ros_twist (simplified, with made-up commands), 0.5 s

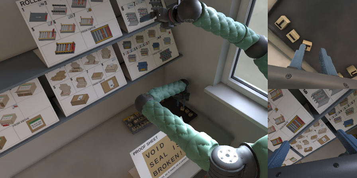R 591 438 945, 69 52 -51, 29 -84 -46, 110. L 880 153 69, 0 1 -100, 41 91 0, 33. Base. Camera -372 644 1442, 74 -8 -67, -15 -99 -5

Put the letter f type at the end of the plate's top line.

right_twist: {linear: {x: -0.003, y: 0.004, z: 0.000}, angular: {x: 0.00, y: 0.00, z: 0.00}}
right_gripper: {position: 0.110}
left_twist: {linear: {x: 0.008, y: -0.027, z: -0.015}, angular: {x: 0.00, y: 0.01, z: -0.17}}
left_gripper: {position: 0.033}
cmd_vel: {linear: {x: 0.000, y: 0.000}, angular: {z: 0.000}}
